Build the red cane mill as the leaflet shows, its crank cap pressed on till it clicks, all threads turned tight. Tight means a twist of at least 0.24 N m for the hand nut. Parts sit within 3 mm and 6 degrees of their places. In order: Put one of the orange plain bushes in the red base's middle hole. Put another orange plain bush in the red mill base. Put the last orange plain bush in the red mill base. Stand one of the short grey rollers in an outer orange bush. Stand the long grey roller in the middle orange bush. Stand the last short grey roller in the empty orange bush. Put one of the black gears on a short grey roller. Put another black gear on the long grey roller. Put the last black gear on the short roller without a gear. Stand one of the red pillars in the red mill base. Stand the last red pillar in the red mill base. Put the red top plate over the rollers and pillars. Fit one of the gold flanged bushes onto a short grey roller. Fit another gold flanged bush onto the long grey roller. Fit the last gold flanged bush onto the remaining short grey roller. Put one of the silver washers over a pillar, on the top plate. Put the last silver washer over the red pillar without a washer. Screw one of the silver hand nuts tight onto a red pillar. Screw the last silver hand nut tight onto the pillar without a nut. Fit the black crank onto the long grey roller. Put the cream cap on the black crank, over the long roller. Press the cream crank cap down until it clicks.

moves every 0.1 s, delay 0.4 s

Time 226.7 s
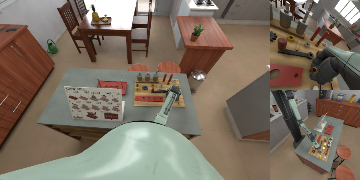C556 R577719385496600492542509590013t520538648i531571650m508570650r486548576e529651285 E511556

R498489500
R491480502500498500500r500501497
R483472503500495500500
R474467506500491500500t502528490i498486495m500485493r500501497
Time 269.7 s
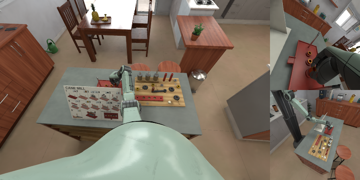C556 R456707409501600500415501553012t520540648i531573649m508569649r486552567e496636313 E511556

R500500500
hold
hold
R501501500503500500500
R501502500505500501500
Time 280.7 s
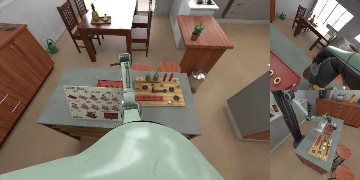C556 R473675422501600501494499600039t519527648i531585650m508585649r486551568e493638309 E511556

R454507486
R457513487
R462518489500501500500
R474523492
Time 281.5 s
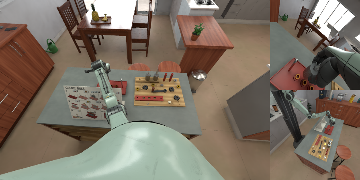C556 R433683411501600500497500600039t520527649i531585650m508584649r486551568e476638304 E511556

R501499499
hold
R500497500
hold
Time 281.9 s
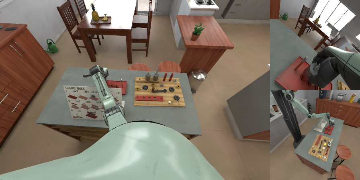C556 R430692410500600500497500600039t521527649i532585650m508584649r486551568e476638303 E511556

R501496499
hold
hold
hold
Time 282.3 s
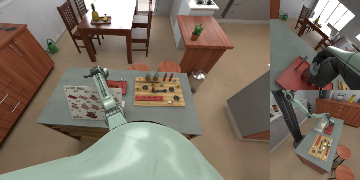C556 R431692410500600500497500600039t521527649i532585650m508584649r486551568e476638303 E511556

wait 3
R500495499t504539486m499482494
hold
hold
R501496499
R502497499
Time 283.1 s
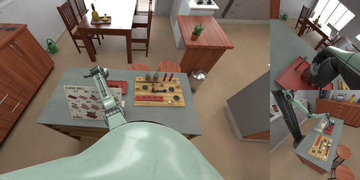C556 R431692410500600500497500600039t521527649i532585650m508584649r486551568e476638303 E511556

R503498499499499500500
R503499500
R501499500500499501500
R500500499
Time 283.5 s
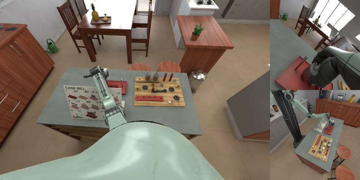C556 R431692410500600500497500600039t521527649i531585650m508584650r486551568e476638303 E511556

R501500499
R501499499
R501499499
R500501499
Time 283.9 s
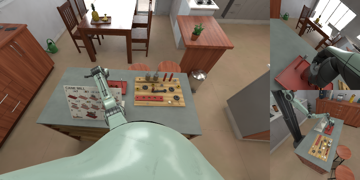C556 R431694410500600499495501600039t521527649i531585650m508584650r486551568e477638303 E511556

R500504499t503539486i496477493
R500503500
R501501500
R501498499
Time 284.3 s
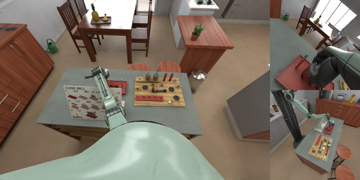C556 R431695410500600499495501600039t521527649i531585650m508584650r486551568e477639303 E511556

hold
hold
hold
R500500500t501521495i499488497m500491497
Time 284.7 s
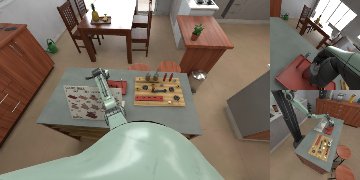C556 R432698410500600499495501600039t520527649i530585650m507584650r486551568e477639303 E511556

Rt500501500i500499500m500499500
Rt500499500i500501500m500501500
hold
Rt500501500i500501500m500501500
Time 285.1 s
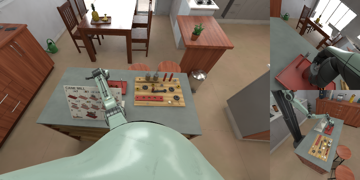C556 R431698410499600500495500600039t520526649i530585650m507584650r486551568e477638303 E511556

Rt500500499i500501500m500501500
Rt500497500i500505500m500505500r500500501
Rt500492500i500508500m500508500r500498505
Ri500507500m501507500r500499506
Rt499497500i500503500r500499507
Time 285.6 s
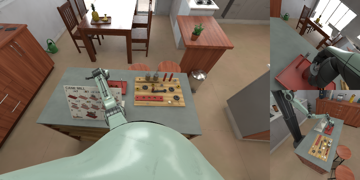C556 R431698410499600500495500600044t520523649i530587650m507586650r486551568e477638304 E511556

Rr500499506
Rt500501500i500499500r500499505
Rt500501500
hold
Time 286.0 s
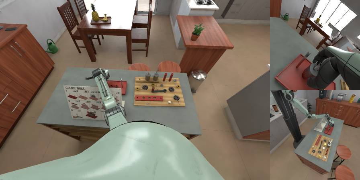C556 R431698410499600500495500600059t520516649i530595650m508594650r486550574e477638304 E511556

hold
Rr500500501
hold
R500501500
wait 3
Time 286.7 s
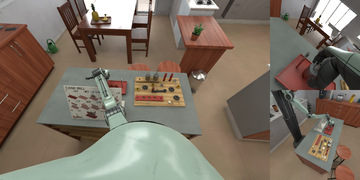C556 R431698410500600500495500600058t520518649i530594650m508594650r486549580e477638304 E511556

R500494500t500499500i500501500m500501500
R501487500
R503482502m500501500
R507479506
R518480515500501500500
